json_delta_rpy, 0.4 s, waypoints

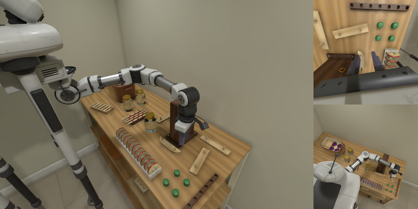R 493 -527 966, -1 1 -100, -99 -13 0, 34. Base. Camera 73 -778 1456, 61 60 -53, 68 -73 -4

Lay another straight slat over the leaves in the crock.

{"arm": {"position": {"x": 14.2, "y": -69.1, "z": -61.6}, "rotation": {"roll": -0.5, "pitch": -0.1, "yaw": -1.2}}, "base": {"forward": 0.0, "left": -0.1, "turn_left": 0.0}}
